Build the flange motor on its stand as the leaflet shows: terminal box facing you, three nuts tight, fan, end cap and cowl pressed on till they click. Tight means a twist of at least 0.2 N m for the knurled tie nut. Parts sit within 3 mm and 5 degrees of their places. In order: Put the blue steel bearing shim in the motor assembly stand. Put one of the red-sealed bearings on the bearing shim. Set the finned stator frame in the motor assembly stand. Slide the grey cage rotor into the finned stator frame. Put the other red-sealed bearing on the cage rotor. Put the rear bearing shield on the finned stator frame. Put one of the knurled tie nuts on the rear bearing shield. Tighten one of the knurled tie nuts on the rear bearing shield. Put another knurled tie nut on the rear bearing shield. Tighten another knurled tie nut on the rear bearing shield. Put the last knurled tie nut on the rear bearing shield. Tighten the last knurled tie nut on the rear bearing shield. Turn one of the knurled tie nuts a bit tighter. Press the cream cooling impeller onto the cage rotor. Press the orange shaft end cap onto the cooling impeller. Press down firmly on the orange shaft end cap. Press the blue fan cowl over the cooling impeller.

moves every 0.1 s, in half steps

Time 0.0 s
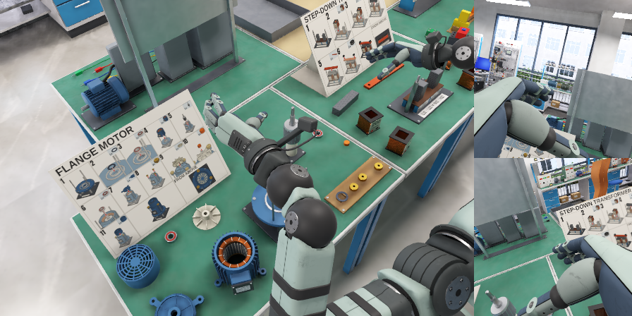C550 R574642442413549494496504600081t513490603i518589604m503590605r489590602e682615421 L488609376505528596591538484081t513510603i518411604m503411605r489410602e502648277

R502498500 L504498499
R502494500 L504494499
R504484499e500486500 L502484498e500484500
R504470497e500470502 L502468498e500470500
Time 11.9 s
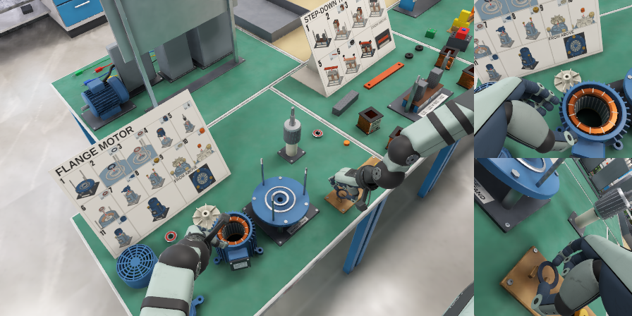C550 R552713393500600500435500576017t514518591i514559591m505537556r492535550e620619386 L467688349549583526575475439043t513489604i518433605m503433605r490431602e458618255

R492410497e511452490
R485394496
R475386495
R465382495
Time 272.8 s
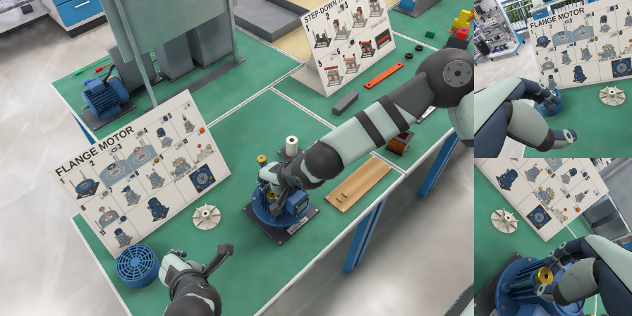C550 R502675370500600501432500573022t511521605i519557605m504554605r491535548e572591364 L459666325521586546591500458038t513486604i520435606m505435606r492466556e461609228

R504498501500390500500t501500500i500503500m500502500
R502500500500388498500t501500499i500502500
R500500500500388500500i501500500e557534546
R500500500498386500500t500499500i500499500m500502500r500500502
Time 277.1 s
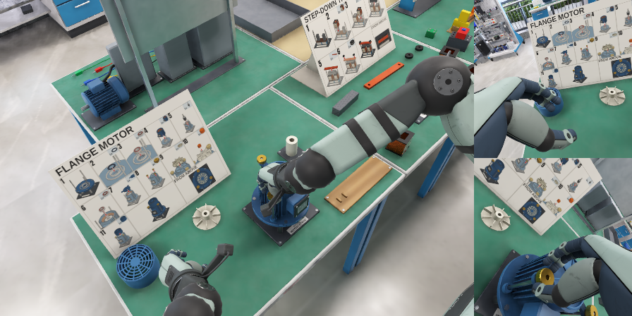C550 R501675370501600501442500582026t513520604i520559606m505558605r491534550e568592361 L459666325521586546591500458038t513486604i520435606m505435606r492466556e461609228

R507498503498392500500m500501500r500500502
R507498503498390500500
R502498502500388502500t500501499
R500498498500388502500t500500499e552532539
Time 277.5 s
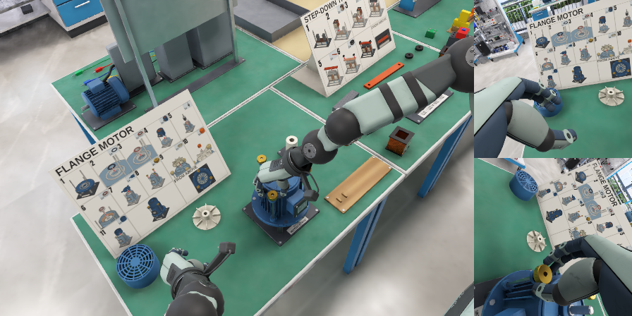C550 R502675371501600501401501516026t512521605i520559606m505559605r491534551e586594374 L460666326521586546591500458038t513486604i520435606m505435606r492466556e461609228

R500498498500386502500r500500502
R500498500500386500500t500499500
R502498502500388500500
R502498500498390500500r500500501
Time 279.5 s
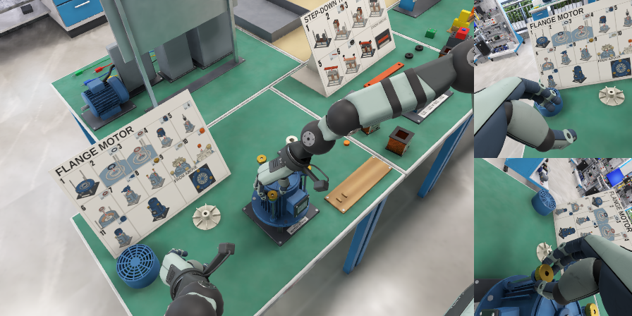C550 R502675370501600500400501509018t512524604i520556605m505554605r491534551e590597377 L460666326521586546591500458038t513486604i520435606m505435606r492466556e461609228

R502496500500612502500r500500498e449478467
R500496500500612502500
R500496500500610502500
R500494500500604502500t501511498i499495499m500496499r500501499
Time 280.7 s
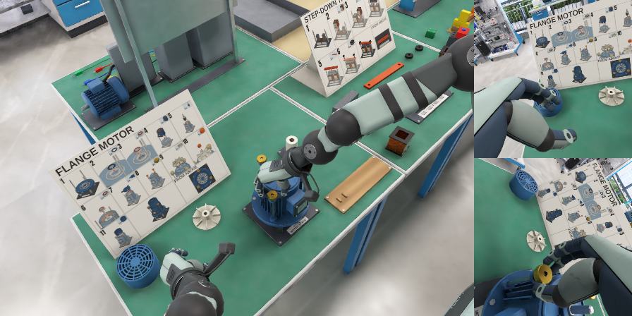C550 R502675371501600501401501516025t512520604i520559605m505557605r492534550e586592373 L460666326521586546591500458038t513486604i520435606m505435606r492466556e461609228

R502498500498386500500m500502500r500500502
R502498500498386502500r500500503
R502498500500386502500r500500504
R502500498500388500500r500500503
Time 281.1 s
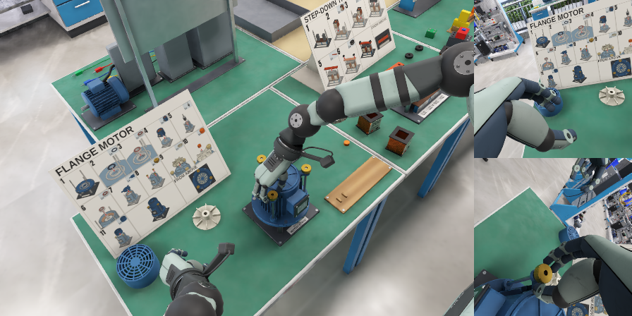C550 R502675371500600501421501439026t512520604i520559605m505559605r492534553e586598376 L460666326521586546591500458038t513486604i520435606m505435606r492466556e461609228

R502500498500388500500r500500503
R504498497500388500500
R504498497500388498500
R506498497500394498500i500498500m500499501
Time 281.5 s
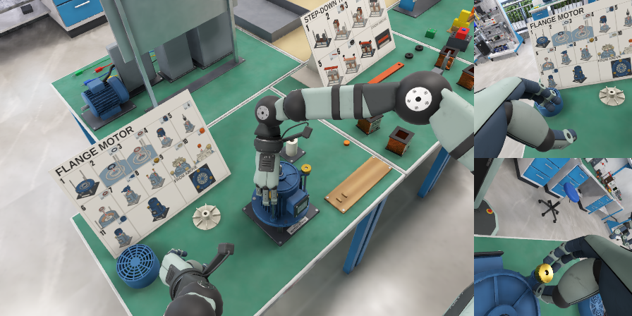C550 R501675371500600501490501400026t512520604i520559605m505559605r491534555e568605368 L459666326521586546591500458038t513486604i520435606m505435606r492466556e461609228

R506498497500426498500t500504501i500495500m500496501
R506498497500460500500i500495500
R506498499500484500500i500499500m500496500
Rt501501499i499498499m500498499
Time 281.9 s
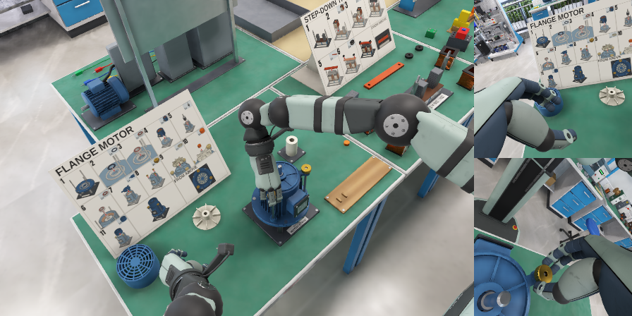C550 R502675370500600500518500402021t512523605i521557606m505555606r491534556e559611362 L460666325521586546591500458038t513486604i520435606m505435606r492466556e461609228

Rt501506498i499496499m500497498r500500499
Rt501509497i499493498m500495497r500500497
R504498499500508500500t501511497i499493498m500494497
R506498501500546500500t501507498m500495498
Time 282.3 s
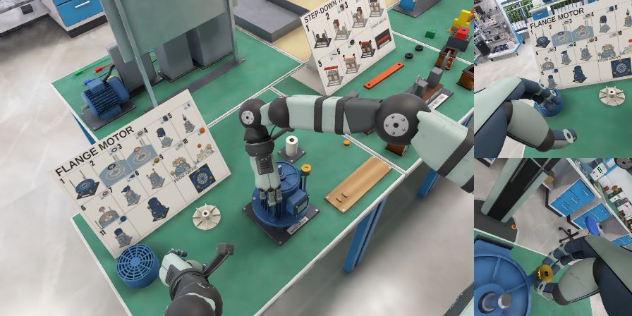C550 R502675370501600500512500401018t512524604i520556605m505554605r491534553e559611362 L459666325521586546591500458038t513486604i520435606m505435606r492466556e461609228

R506498501500588502500t501507498m500496499r500500498
R504498501500608502500t501508498r500500498
R504498501500612502500t501510498m500495499r500500498e592464550
R504498501498612502500t502511497i499493498m500494498r500500498
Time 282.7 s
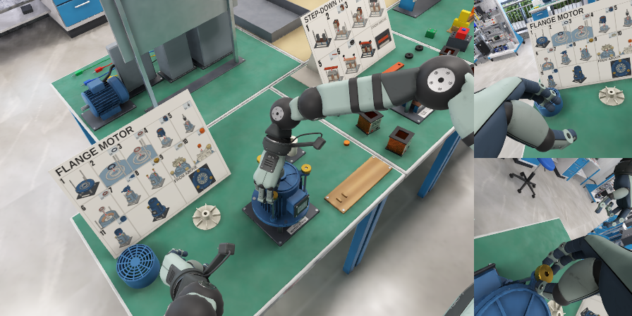C550 R502675370500600501440501420018t512524604i520556605m505554605r492534551e576601372 L460666326521586546591500458038t513486604i520435606m505435606r492466556e461609228

R504498501500612500500t502512497r500500498
R502498500500612500500i499492498r500501498
R502498500500612502500t502511497r500501498
R502498500500610502500e510484497
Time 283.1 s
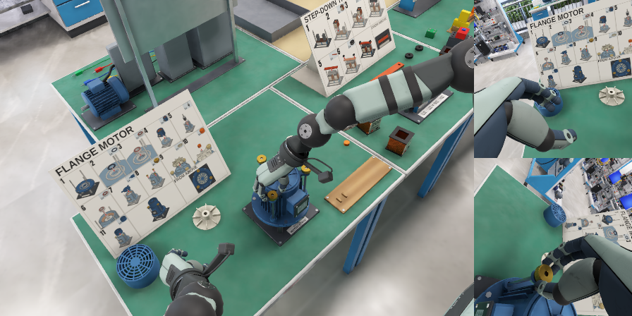C550 R502675370501600500401501488018t512524604i521555605m505554605r491535548e589596376 L460666326521586546591500458038t513486604i520435606m505435606r492466556e461609228

R502498500500610502500
R500498500500612502500r500501499
R500498500500612502500
R500496500500610502500
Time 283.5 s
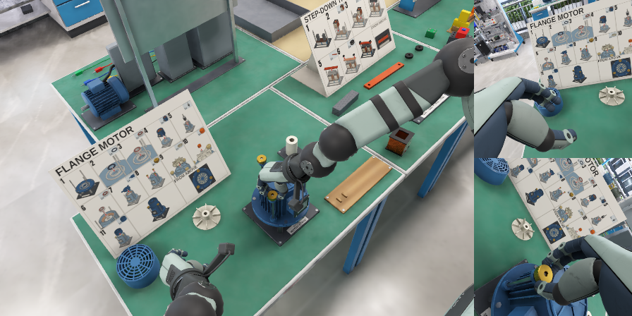C550 R502675370501600500417500556018t512524604i521555605m505553605r491536547e580592369 L460666325521586546591500458038t513486604i520435606m505435606r492466556e461609228

R500498500500604502500t501509498i499495499m500497499
R500498500500576502500t501504500i500499500m500499500
R500496500500536500500t501501500i500501500m500501500
R502498500500474500500t502500500i500502500e521502519
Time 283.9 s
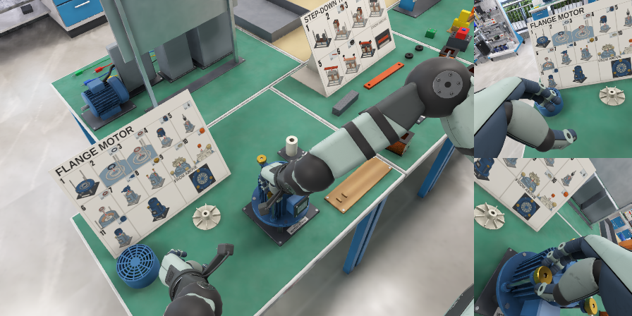C550 R502675370500600501455500590020t510522605i521555605m505554605r491536547e566591359 L459666325521586546591500458038t513486604i520435606m505435606r492466556e461609228

R502500502500420500500i500502500m500501500
R504500501500394498500t502500499i500502500m500501500
R504500501500388498500t500499499i500503500m500503500
R502498500498388500500i500502500e575530556
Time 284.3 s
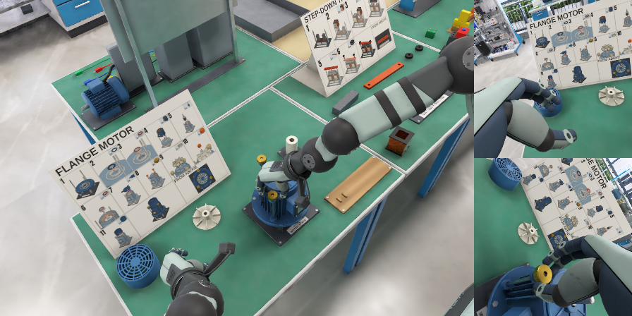C550 R502675371501600501406501535024t512521604i521558605m505556605r491536547e583592371 L460666326521586546591500458038t513486604i520435606m505435606r492466556e461609228

R500498500498388500500m500503500r500499502
R500500500498388500500r500499504
R502500500498386502500t500500501i499501500r500498505
R504500499500386502500r500499505
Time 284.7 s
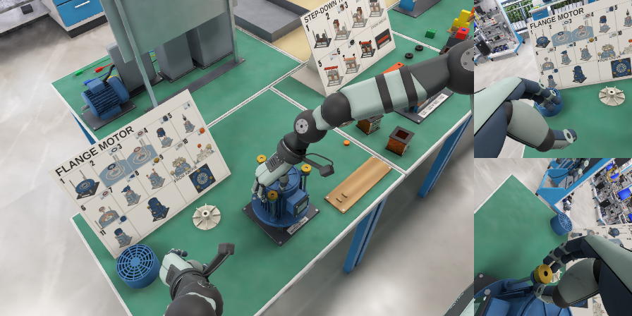C550 R502675371500600501410500456026t512520604i520559605m505558605r492534551e588597376 L460666326521586546591500458038t513486604i520435606m505435606r492466556e461609228

R502498500500388500500r500499504
R502498498500390500500t501500500r500500503
R502498498500390500500
R504498497500388498500
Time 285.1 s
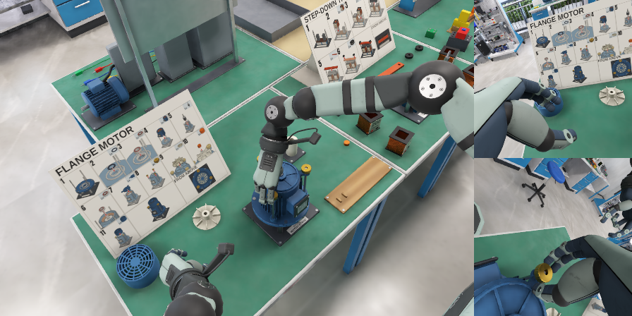C550 R502675371499600501460500408026t512520605i520559605m505559605r492534555e573602370 L459666326521586546591500458038t513486604i520435606m505435606r492466556e461609228

R506498497500394498500t500502500i500499500m501499500
R505498495500424498500t500505500i500496500m501495500
Ri500496500
R506500501500530500500t500504500i500496500m500496500
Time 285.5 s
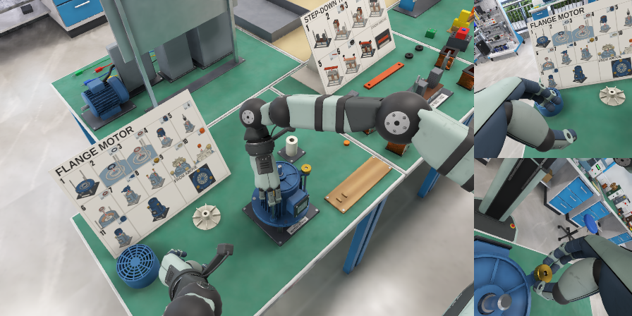C550 R501675370500600500511500401021t513523605i520557605m506555605r492534555e560611363 L459666325521586546591500458038t513486604i520435606m505435606r492466556e461609228

R507500503500582502500i500499500m499499500
R507498503500608502500t501508498i499497499m499497499r500500499
R506498501500614500500t502512496i499494498m499494497r500500497e594468553
R504498499498614500500t502513496i499493498m500492497
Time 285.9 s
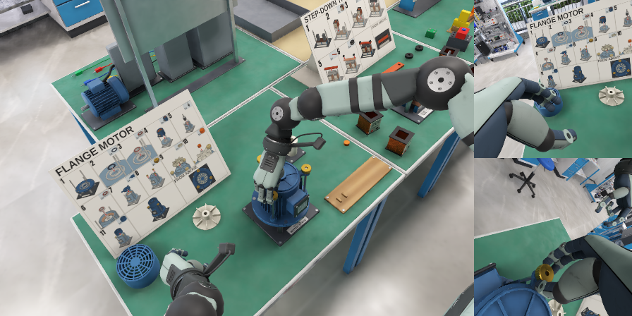C550 R502675371501600500440501420018t512525604i520557605m505555605r492534553e576601372 L460666326521586546591500458038t513486604i520435606m505435606r492466556e461609228

R504496499500612500500t502513496i499492498m500492497
R502496500500612502500r500500498
R502496500500610502500r500500498
R502496500500610502500r500500498
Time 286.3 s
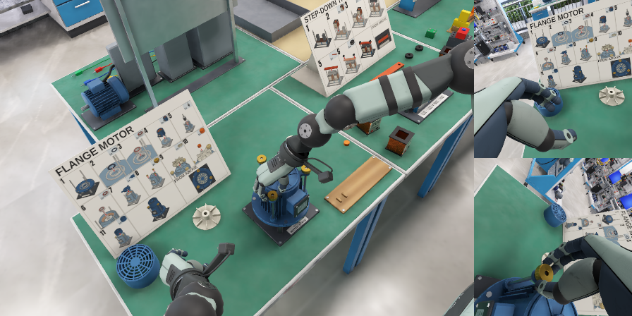C550 R502675371501600500401501488018t512525604i520556605m505554605r492534551e590598377 L460666326521586546591500458038t513486604i520435606m505435606r492466556e461609228

R500496500500610502500
R500496498500612502500r500501498
R500496498500612502500
R500496500500610502500
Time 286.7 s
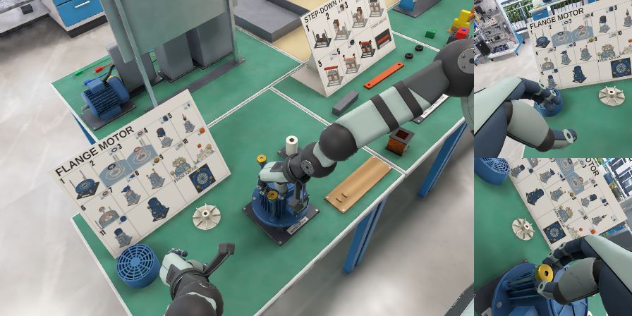C550 R502675370500600500423500564018t512524604i520556605m505554605r492535549e580592370 L460666326521586546591500458038t513486604i520435606m505435606r492466556e461609228

R498496500502606500500t502511497i499495499m500496498r500500499
R498496500502576500500t501504499i500499499m500499499r500499500
R500496500500542502500t500501500i500501500m500501500r500500501
R502496502500518502500t502500500i500502500m500501500r500500501
